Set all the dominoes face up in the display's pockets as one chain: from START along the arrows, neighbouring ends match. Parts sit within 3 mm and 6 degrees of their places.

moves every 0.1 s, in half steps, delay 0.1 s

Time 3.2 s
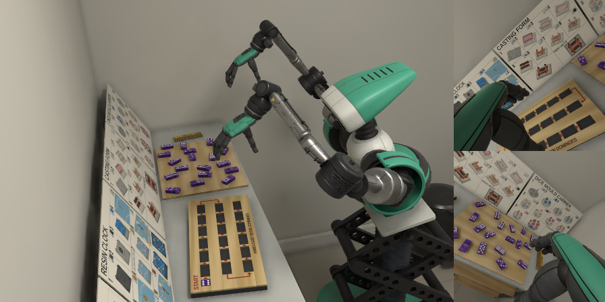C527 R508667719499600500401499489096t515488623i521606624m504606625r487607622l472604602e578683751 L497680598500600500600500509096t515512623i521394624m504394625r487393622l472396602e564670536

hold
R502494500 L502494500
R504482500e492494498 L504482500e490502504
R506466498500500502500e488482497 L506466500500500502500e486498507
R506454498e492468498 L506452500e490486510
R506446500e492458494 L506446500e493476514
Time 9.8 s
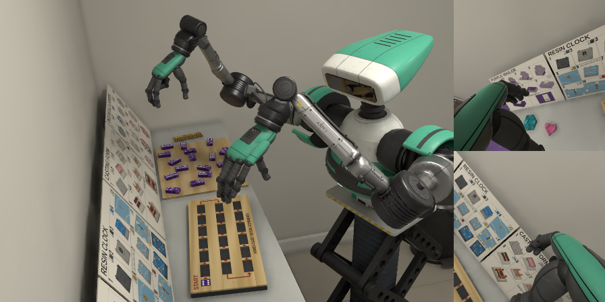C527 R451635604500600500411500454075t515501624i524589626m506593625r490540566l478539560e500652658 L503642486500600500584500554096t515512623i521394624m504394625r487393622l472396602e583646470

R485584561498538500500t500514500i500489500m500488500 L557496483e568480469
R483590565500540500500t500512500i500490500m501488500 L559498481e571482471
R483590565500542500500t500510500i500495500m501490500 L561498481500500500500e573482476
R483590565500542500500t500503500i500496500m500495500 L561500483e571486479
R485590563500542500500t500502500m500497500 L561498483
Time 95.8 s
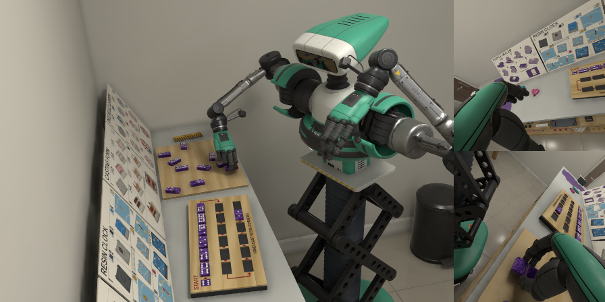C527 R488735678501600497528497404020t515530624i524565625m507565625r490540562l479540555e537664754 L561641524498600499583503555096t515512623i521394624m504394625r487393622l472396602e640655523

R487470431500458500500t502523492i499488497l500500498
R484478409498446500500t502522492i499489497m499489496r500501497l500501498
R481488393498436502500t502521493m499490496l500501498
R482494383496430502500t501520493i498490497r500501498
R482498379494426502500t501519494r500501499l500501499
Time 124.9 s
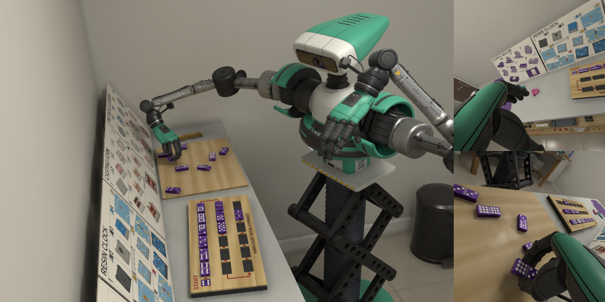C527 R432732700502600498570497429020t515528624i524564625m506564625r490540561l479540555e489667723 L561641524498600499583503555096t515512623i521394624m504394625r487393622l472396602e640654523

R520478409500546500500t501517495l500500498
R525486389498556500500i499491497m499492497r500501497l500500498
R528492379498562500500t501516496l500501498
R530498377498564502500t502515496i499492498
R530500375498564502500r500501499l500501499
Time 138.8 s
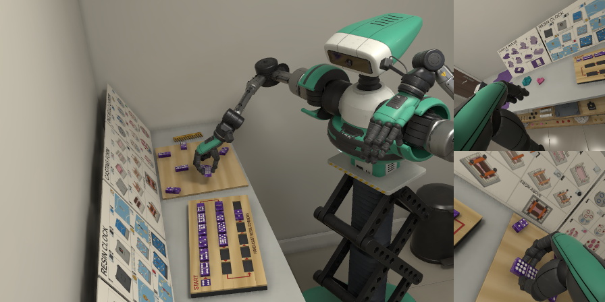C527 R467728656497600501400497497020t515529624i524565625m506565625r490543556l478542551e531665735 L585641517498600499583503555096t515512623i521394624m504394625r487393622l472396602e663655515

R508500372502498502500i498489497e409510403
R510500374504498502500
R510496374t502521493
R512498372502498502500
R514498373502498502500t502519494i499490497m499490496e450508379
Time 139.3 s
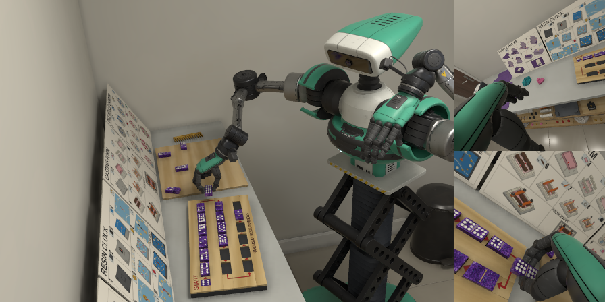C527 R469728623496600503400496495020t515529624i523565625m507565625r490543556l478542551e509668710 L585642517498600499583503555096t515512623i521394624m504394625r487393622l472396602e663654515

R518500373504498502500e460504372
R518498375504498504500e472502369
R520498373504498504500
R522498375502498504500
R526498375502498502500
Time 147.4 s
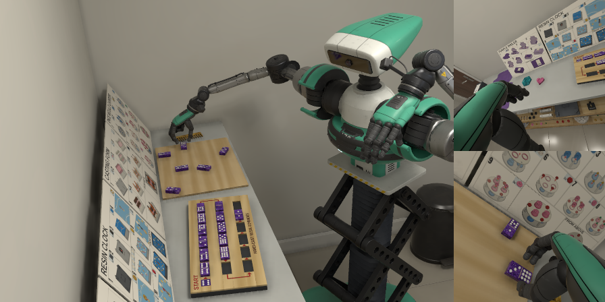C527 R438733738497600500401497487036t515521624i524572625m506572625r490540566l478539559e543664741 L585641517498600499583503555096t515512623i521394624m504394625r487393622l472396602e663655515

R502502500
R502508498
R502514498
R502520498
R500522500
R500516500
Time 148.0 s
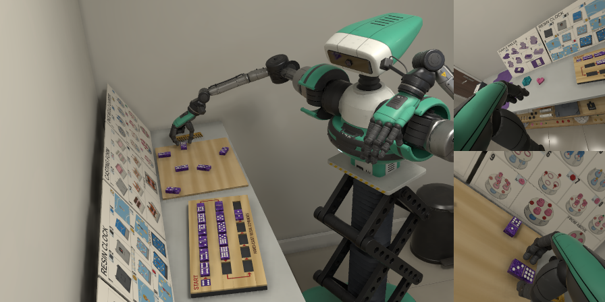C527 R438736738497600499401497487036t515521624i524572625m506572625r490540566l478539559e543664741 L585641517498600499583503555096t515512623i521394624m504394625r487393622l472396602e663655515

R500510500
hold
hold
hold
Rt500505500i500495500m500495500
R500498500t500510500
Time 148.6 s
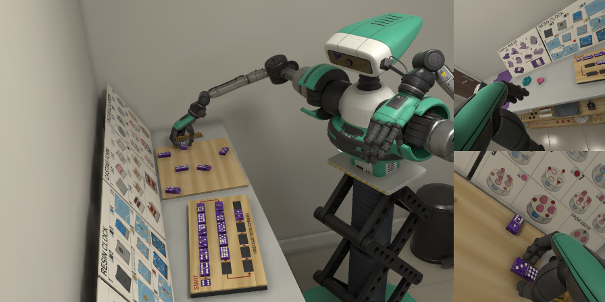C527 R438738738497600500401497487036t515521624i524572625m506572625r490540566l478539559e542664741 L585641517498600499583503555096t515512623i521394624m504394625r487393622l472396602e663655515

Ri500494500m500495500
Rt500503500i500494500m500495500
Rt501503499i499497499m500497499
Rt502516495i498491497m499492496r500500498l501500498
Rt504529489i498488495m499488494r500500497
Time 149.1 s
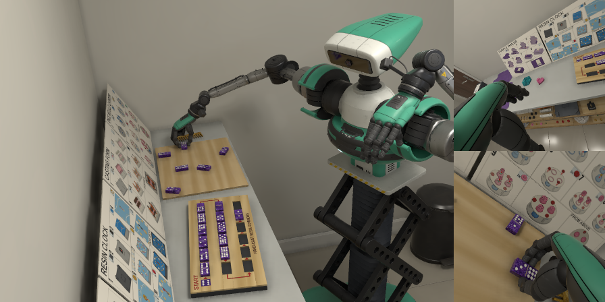C527 R438738738497600500401497487023t515527624i524565625m506566625r490540566l478539559e542664741 L585641517498600499583503555096t515512623i521394624m504394625r487393622l472396602e663655515

Rt503530489i498487496m499488495l501500497
R500490500t503531488i498485495m500487495r500500497
R500474500t503530488m500486495r500500497l501500498
R502464490t503528489m500486495l500500498
R507464474t503526490i499486496m499487495r500500497l500500498
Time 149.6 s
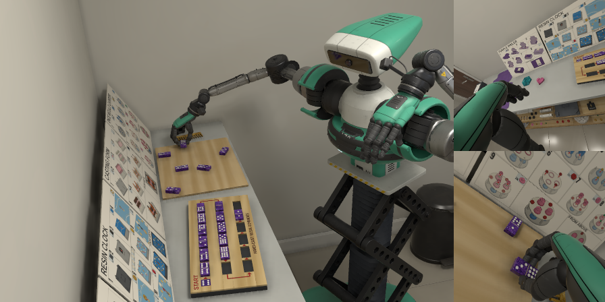C527 R438735738497600499401497487020t515530624i523565625m507565625r490540562l479540556e543664741 L585641517498600499583503555096t515512623i521394624m504394625r487393622l472396602e663655515

R512468451t502524491i499487496m499488495l500500498
R518472427t502522492i499488497m499489496r500501497l500501498
R521478403t502520493i498489497m500490496r500501497l500501498e512494505
R528490385t502519493i498490497l500501498e506500502
R530496371498502500500t501518494i499490497m499491496r500501498
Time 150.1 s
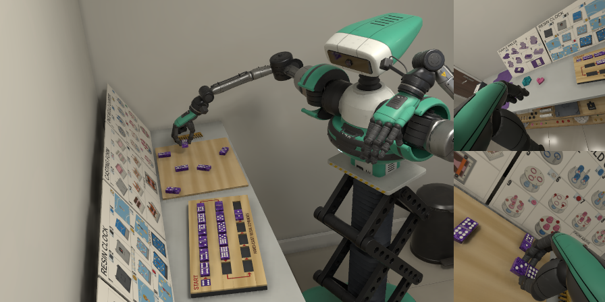C527 R442728721497600500401497487020t515530624i524565625m507565625r490541558l478541552e547662743 L585642517498600499583503555096t515512623i521394624m504394625r487393622l472396602e663655515

R530498369l500501499
R530500369m499492497r500501499
R530500369
R532500371498500498500
R530498371t502519494m500491497r499502499
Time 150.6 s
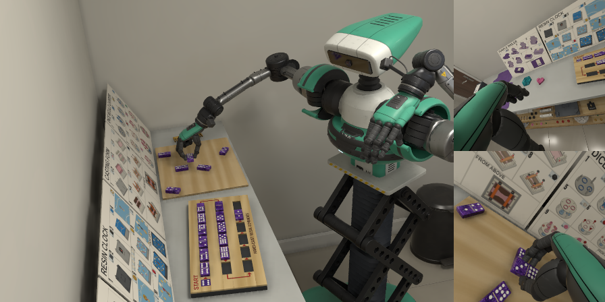C527 R450728687496600499401496489020t514530624i524565625m506565625r490542556l478542551e543662741 L585641517498600499583503555096t515512623i521394624m504394625r487393622l472396602e663655515

R530500371
R530500369498500500500
R530500371
R530500371498500500500
R530500371e425512430
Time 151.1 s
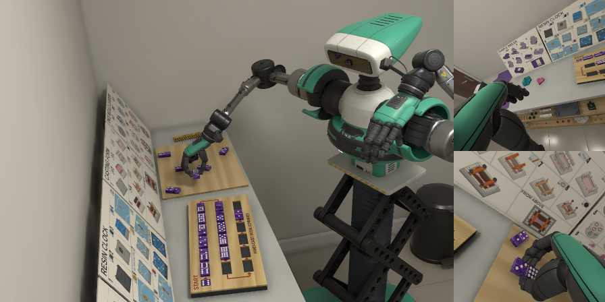C527 R457728654497600498401496489020t514530624i524565625m506566625r490543556l478542551e528665732 L585641517498600499583503555096t515512623i521394624m504394625r487393622l472396602e663655515

R530498371498500502500e428510420
R530496371e430508411
R532500371498502500500
R530500371498502502500
R530498371
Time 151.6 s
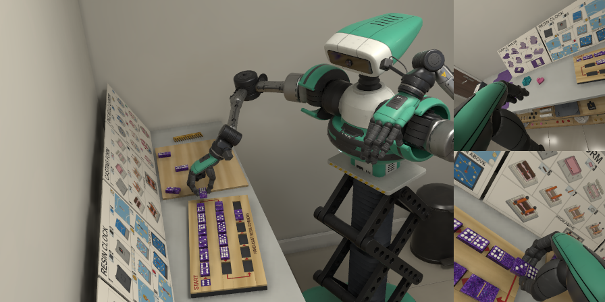C527 R465728620496600496401496490020t514530624i524565625m506566625r490543556l478542551e510668711 L585642517498600499583503555096t515512623i521394624m504394625r487393622l472396602e663655515

R530500373498500502500e462510384
R530498371496500502500e472506382
R530498371e482508379
R530498371496500502500e492510377
R530498371496500504500e502508378
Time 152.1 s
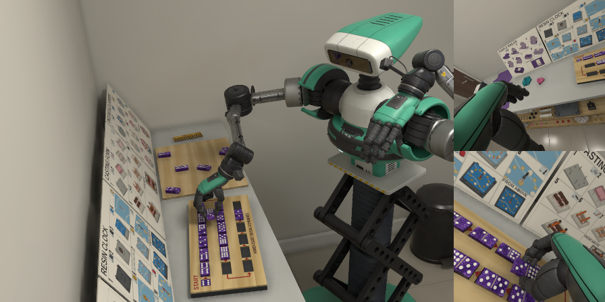C527 R473728587495600494401495491020t514530624i524565625m506566625r490543556l478542551e500671681 L585642517498600499583503555096t515512623i521394624m504394625r487393622l472396602e664654516

R530498371496500504500e514508377
R530498371496500504500e526508377
R530496371494500502500e538508380
R528500379494500502500e545506388
R525508393496500504500e551508400
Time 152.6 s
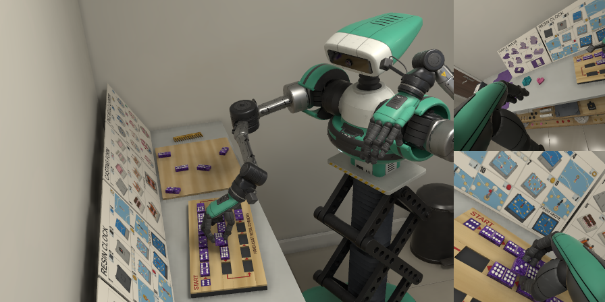C527 R480728554494599491401494491020t514530624i524565625m506566625r490543556l478542551e505673649 L585641517498600499583503555096t515512623i521394624m504394625r487393622l472396602e663654515

R520514415496500504500e548510418
R513516435
R506514456496500502500
R503514474
R500512490
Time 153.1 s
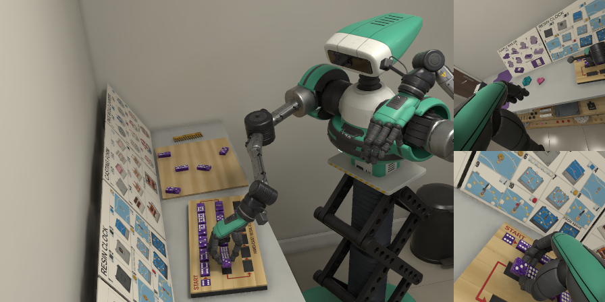C527 R485732535493599489401492492020t514530624i524565625m506566625r490543556l478542551e517676629 L585642517498600499583503555096t515512623i521394624m504394625r487393622l472396602e663654515

R500508498
hold
hold
R498500500
hold
hold
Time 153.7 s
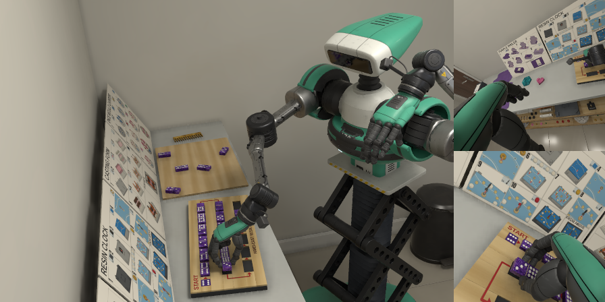C527 R485733534493599488401492492020t514530624i524565625m506566625r490543556l478542551e518677627 L585642517498600499583503555096t515512623i521394624m504394625r487393622l472396602e663654515

R500502502498504500500
R498506504498506500500
R500508502
R500508502
hold
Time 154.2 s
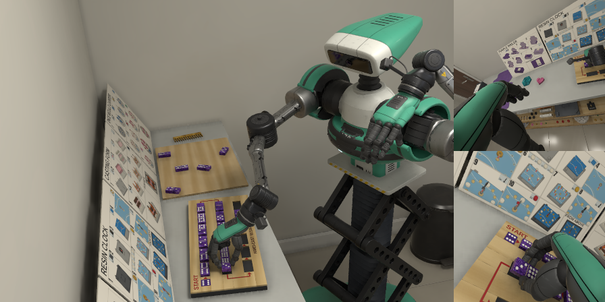C527 R484735535493599487400492495020t514530624i524565625m506566625r490543556l478542551e519677627 L585642517498600499583503555096t515512623i521394624m504394625r487393622l472396602e663654515

R500502502502500498500
R500502500506500496500
R500502498512500495500
R498502496516500495500
R498500494516502495500
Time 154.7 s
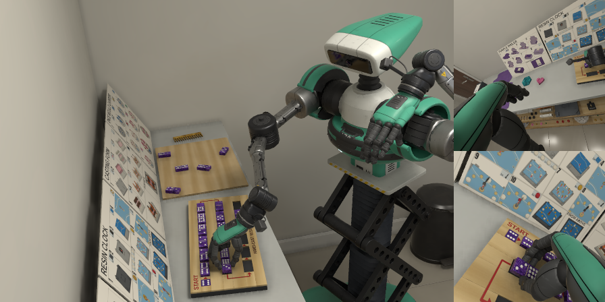C527 R484736535495600492400495494020t514530624i524565625m506566625r490543556l478542551e521677625 L585641517498600499583503555096t515512623i521394624m504394625r487393622l472396602e663654515

hold
hold
hold
hold
Rt502510497i499495498m500495498
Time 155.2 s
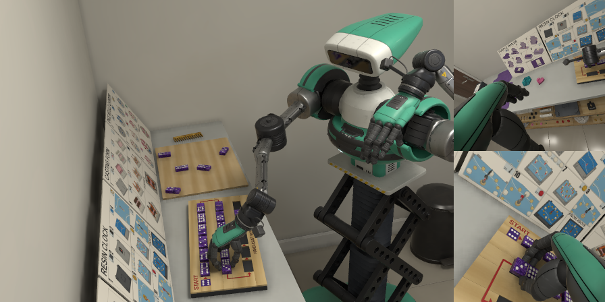C527 R484736534498600499400498495020t514530624i524565625m506566625r490543556l478542551e525677620 L585642517498600499583503555096t515512623i521394624m504394625r487393622l472396602e663654515

R500498500t500501500i500500501m500499500
Rt500499500i500501500m500501500
Rt500499500i500502500m500502500
Rt500498500i500502500m500502500
R500498500t500498500i500503500m500503500
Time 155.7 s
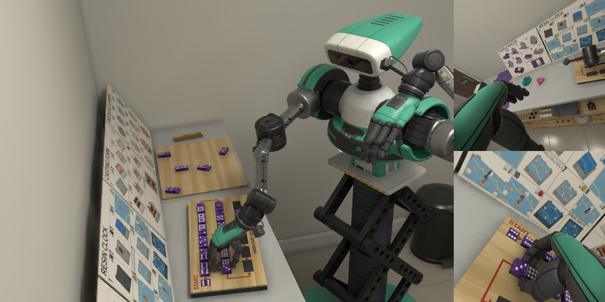C527 R484736534498600499400497495024t514527624i524567626m507567625r490543556l478542551e525677620 L585642517498600499583503555096t515512623i521394624m504394625r487393622l472396602e663654515

R500494500t500495500i500505500m500505500r500498504l501498502
R500490500m500504500l501497503
R500478502t501496500r500498507l501498505
R500466504r500500504
R495464516r500500504l500500503
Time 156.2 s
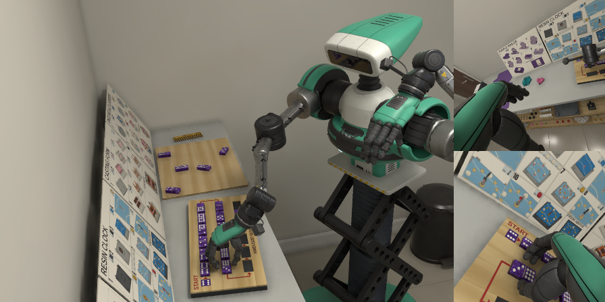C527 R484734534497600499400497495035t514522624i524572625m507572626r490541560l479539554e525676621 L585642517498600499583503555096t515512623i521394624m504394625r487393622l472396602e663654515

R488472533
R481484559502504500500r500500502l500500502e447488557
R474496581r500500502e438492575
R469502605502506498500l501500502e435498597
R468502619500508498500e439500611
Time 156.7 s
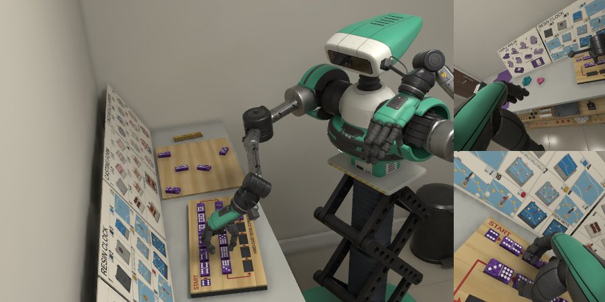C527 R481728545497600499400497496036t515522624i524572625m507572626r490541564l478539558e514673632 L585642517498600499583503555096t515512623i521394624m504394625r487393622l472396602e663655515

R470502627500508498500r500499501e446498616
R472502629502508498500
R474500629502508498500
R476500627502508498500
R480502627502508498500e490492618
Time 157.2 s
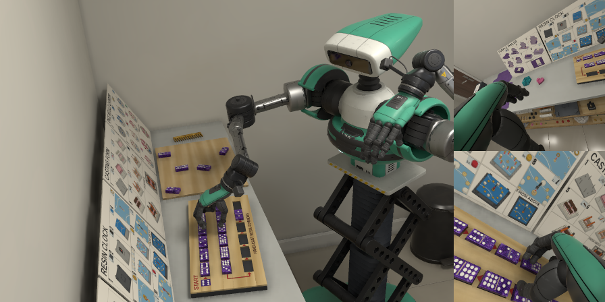C527 R473727577496600499400496503036t515522624i524572625m507572626r490540566l479539559e501673662 L585641517498600499583503555096t515512623i521394624m504394625r487393622l472396602e663655515

R482502629502508498500e500490616
R484502629500508498500e510490619
R488502630500508498500e520490617
R492502630502508498500
R494500630502508498500
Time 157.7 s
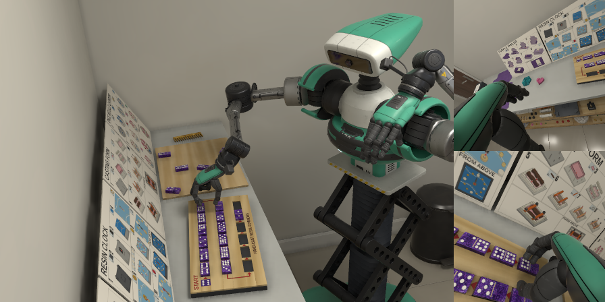C527 R469728609496600499401496510036t515522624i524572625m507572626r490540566l479539559e502671692 L585642517498600499583503555096t515512623i521394624m504394625r487393622l472396602e663655515

R496500628502508498500
R500500628500508498500
R504500628500508498500
R506500628500508498500
R508498629500508500500
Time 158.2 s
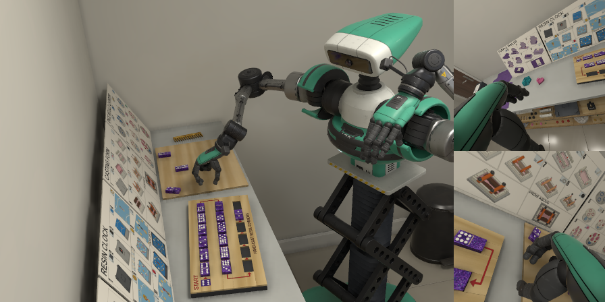C527 R468728643497600500401497516036t515522624i524572625m507572626r490540566l479539559e516668721 L585642517498600499583503555096t515512623i521394624m504394625r487393622l472396602e663655515

R510500627500508500500
R514500627500508500500
R516500627500508498500e609480561
R520500627500508498500
R522500625500508500500
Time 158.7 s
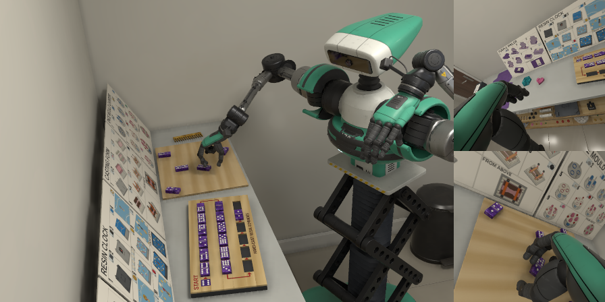C527 R471728676497600500403497523036t515522624i524572625m507573626r490540566l479539559e542662741 L585642517498600499583503555096t515512623i521394624m504394625r487393622l472396602e663655515

R526500625500508500500
R528500622500508500500e609478517
R527506611500506500500e594484509
R523512595500506500500
R518516573
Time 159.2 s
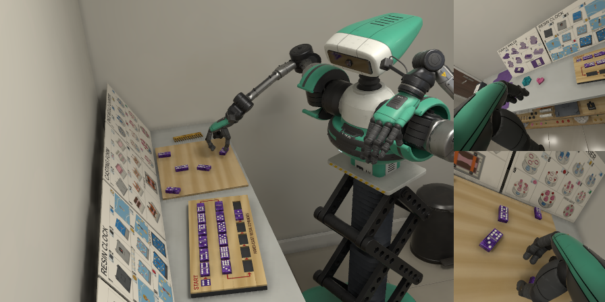C527 R478728707497600500404497529036t515522624i524572625m507573626r490540566l479539559e570656747 L585641517498600499583503555096t515512623i521394624m504394625r487393622l472396602e663655515

R515520553502504500500
R510518533
R505514520
R502508508
hold
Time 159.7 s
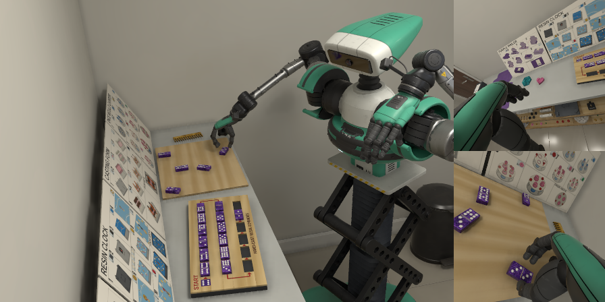C527 R481732720497600501405497531036t515522624i524572625m507573626r490540566l479539559e578654747 L585642517498600499583503555096t515512623i521394624m504394625r487393622l472396602e664654516

R500502500
hold
hold
hold
R500506498
R498514498
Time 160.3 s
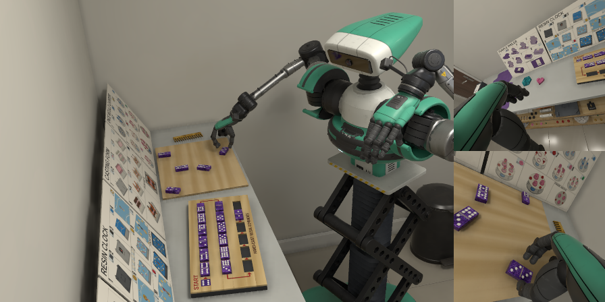C527 R482733720497600501405497532036t515522624i524572625m507572626r490540566l479539559e577654747 L585641517498600499583503555096t515512623i521394624m504394625r487393622l472396602e664654516

R498520500
R500520500
R500516500
R500510500
hold
